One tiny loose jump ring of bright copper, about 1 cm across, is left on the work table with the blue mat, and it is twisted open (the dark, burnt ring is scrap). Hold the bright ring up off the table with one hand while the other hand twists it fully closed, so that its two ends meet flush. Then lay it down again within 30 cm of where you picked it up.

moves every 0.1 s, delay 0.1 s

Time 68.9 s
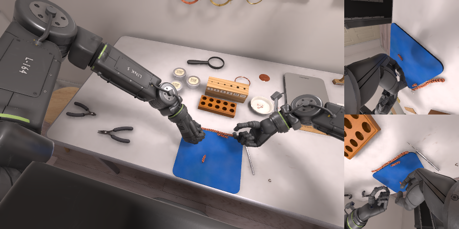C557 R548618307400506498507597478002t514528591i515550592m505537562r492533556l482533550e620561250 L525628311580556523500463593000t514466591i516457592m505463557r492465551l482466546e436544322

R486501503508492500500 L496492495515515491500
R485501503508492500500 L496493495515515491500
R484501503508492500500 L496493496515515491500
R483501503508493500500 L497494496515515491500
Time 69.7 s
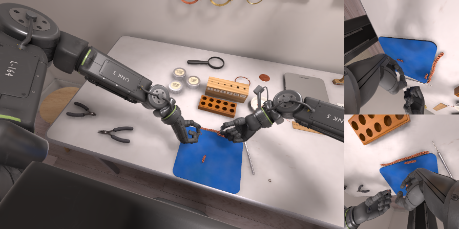C557 R537619309402508481509600498002t514528591i515550592m505537562r492533556l482533550e615564257 L524623308595530506518430569000t514466591i516457592m505463557r492465551l482466546e428547320

R482501500507493500500 L498496498515515491500
R483501500507492500500 L499496498515515491500
R484501500508492500500 L499497498515515490500
R485501500508492500500 L499498499515515490500e493510497
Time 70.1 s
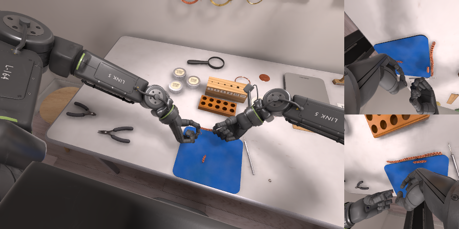C557 R531620309404510472508599508002t514528591i515550592m505537562r492533556l482533550e612565261 L523621307598520492521417552000t514466591i516457592m505463557r492465551l482466546e424550318

R487501499508493500500e493499510 L499498500515515490500
R488501498508492500500e494500508 L499498500515515491500
R491500498507493500500e495500506 L500499501515514491500
R494500498505495500500e496502504 L500500500510510494500
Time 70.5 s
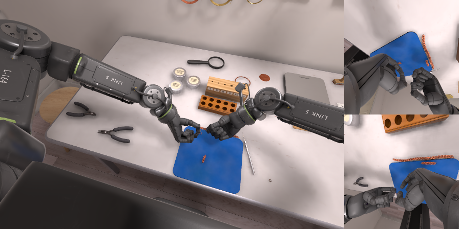C558 R527622310407513465507598518002t514528591i515550592m505537562r492533556l482533550e610567265 L523622309597511477518407532000t514466591i516457592m505463557r492465551l482466546e422555319

Re498501502
R499500499
L500499499501500500500
hold
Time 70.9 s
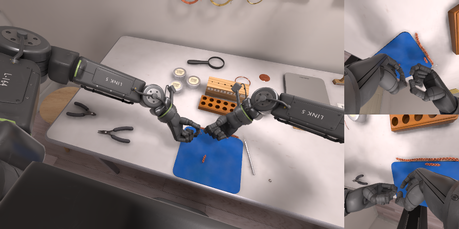C558 R526623310409514462506597521002t514528591i515550592m505537562r492533556l482533550e609567265 L523623309595509471516404525000t514466591i516457592m505463557r492465551l482466546e421556319

hold
R498499496
R495499493
R494500493
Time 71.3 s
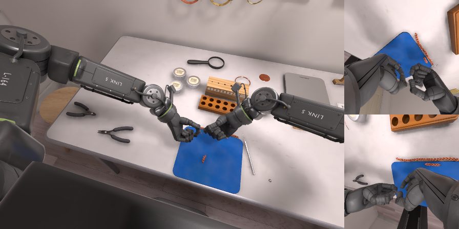C558 R525622309408514462506598521002t514528591i515550592m505537562r492533556l482533550e609567265 L523622309595509471516404524000t514466591i516457592m505463557r492465551l482466546e421556319

R494500494
R495500496
R495500497
hold
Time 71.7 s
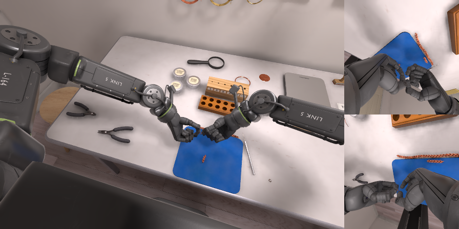C558 R523623308408514462506598521002t514528591i515550592m505537562r492533556l482533550e609567265 L523622309595509471516404524000t514466591i516457592m505463557r492465551l482466546e421556319

hold
hold
R499500499
R498499499t500504500i500497500
Rt500506500i500495500
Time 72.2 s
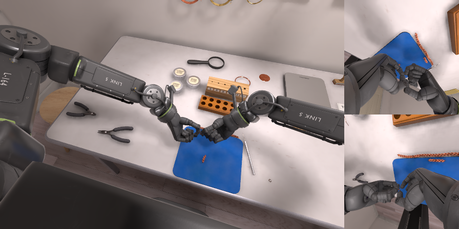C558 R522623308409514462506598521002t514529591i515550592m505537562r492533556l482533550e609567265 L523622309595509471516404524000t514466591i516457592m505463557r492465551l482466546e421556319

Ri500495500
Rt500504500i500495500
Rt500504499i500496499
Rt501501498i501498498r500500499l501500499
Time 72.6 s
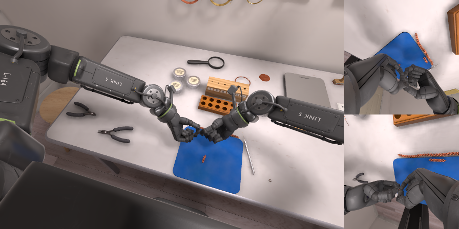C558 R522623307409514462506598521000t514534591i516545592m505536562r492533556l482533550e609567265 L522622309595509471516404524000t514466591i516457592m505463557r492465551l482466546e421556319

Rt501503497i501496497m500500498r500500498l501500498
Rm500500497r500500497
Rl500500498
Rt501504498m500500497r500500497l500500498
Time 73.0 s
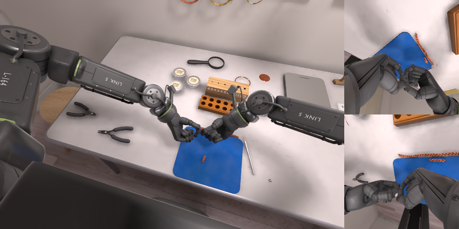C558 R522623307409514462506598521000t514534590i516544591m505537559r492533553l482533548e609567265 L523622309595509471516404524000t514466591i516457592m505463557r492465551l482466546e421556319

Rm500500497 Lt500498499
Rr500500498l501500498 Lt500499500i500501500
Rm500500497r500500498 Lt500501500i500499500
Lt500506500i499493500m500500503r500500502l500500501
Rr500501498l500501498 Lt500505500m500500504l500501502
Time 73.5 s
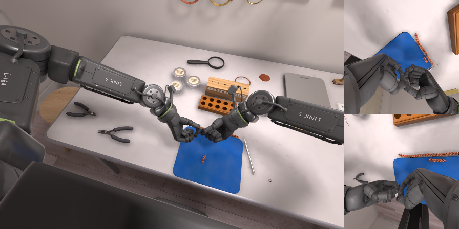C558 R522623307409514462506598521000t515534590i516544591m505537556r492533550l483533546e609567265 L523622309595509471516404524000t514468591i516455592m505463557r492465551l482466546e421556319

Lm500500504
Lm500500503r499500502l500501502
hold
Ll500500501
Lr500500501l501500501
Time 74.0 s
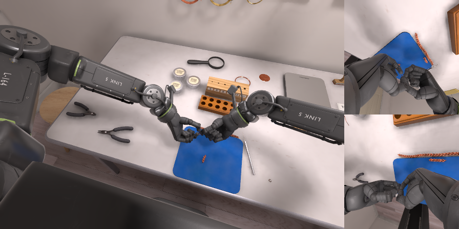C558 R522623307409514462506598521000t515534590i516544591m505537555r492534549l482534544e609567265 L523622309595509471516404524002t514472591i516450592m505464562r491466555l482468550e421556319

hold
Lr500501501
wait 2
Rt501507496i501495497m500501499r500501499 L497499500
Rt501509495i501492496l500501499 L495500500499499499500
R500500499497501498500m500501498 L494501499495495496500
R501499499493502497500r499501499 L494502496491490493500
R501499499490503495500t502508496i499493496 L494502495487487491500
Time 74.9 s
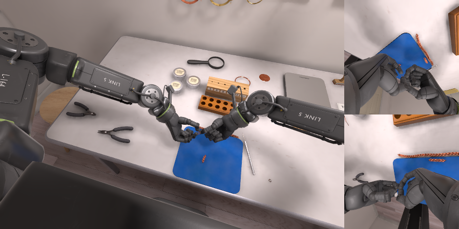C558 R522623307408514462508598519000t515536590i520542591m505538554r492535548l482535543e609567266 L521623309596506474513405527002t514472591i516450592m505464562r491466555l482468550e418559317

R502498499489503494500 L495502495486485490500
R502498499489503494500r500501499l500500499 L496502495486485490500
R502499500489504494500t503509495i502492494 L496503495486485490500
R502499500490504494500 L496502495486485490500
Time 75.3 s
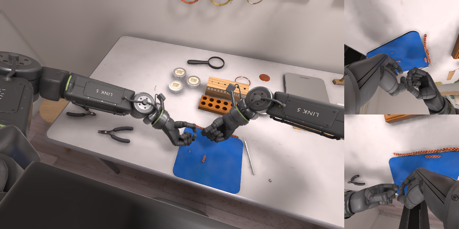C558 R523622307408516464515599506000t513536590i516543591m506538553r491536547l482535543e607565268 L520623308599492492496410544002t514472591i516450592m505464562r491466555l482468550e410570310

R502499500490503494500 L496502495486484490500
R502498500489503494500t502504498i501496497m500501498r500501498l500501499 L497501495486484490500
R502498500489503494500t502501499i501499499m500500499r499500500l500500501 L499501495486485490500
R502498500489503495500m500499502r500499502 L500501496486485489500
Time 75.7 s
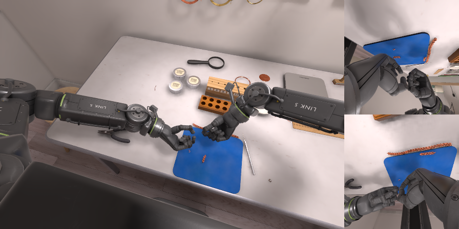C558 R524622308408518466522597492000t513536590i516543591m506538552r491537546l481536542e606563271 L519623307597480512477420556002t514472591i516450592m505464562r491466555l482468550e405580301

R502499499490503495500m500499504r500499503l501499503 L500501496487486490500
R502499499493502496500t501501499m500499504r500499503 L499501497491490493500
Rr500499502l501499502
hold
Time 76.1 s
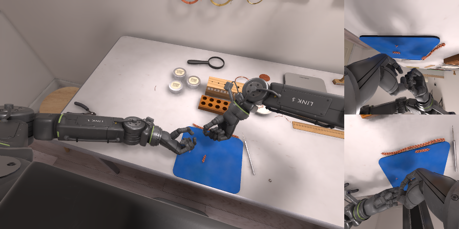C558 R525622308408519467527595481000t514535589i517543591m506537556r491535549l482535545e604562273 L519623307592474530461432562002t514472591i516450592m505464562r491466555l482468550e402588293

Rm500500501r500500501
Ri500499499
hold
hold
L501499499
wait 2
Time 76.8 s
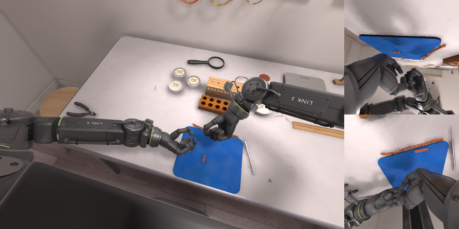C558 R525622308408520467527594481000t514535589i517544591m505537557r491535551l482534546e604562273 L519624307592473530460432562002t514472591i516450592m505464562r491466555l482468550e402589293

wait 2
Lt501503503i499496505
Lt500513511i497484512
Lt500528514i497470513
Lt499531510i498470507
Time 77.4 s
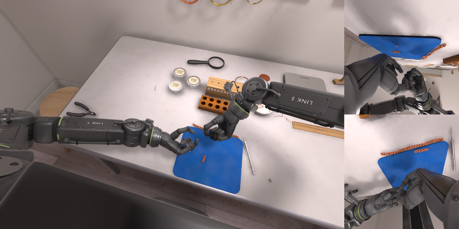C558 R525622308408520467527594481000t514535589i517544591m505537557r491535551l482534546e604562273 L519623307592473530460432562022t515483601i513434604m505464562r491466555l482468550e402589293

Lt499526503i500477500
Lt499515498
Lt499507498
hold
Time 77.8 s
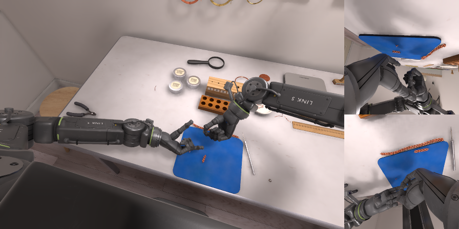C558 R525622308408520467527594481000t514535589i517544591m505537557r491535551l482534546e604562273 L519623307592473530460432562059t513509604i513411604m505464562r491466555l482468550e402589293

Lt499494501i500502501
Lt500488501i500508501
L501499499t500484501i500511501
Lt500487500i500511500
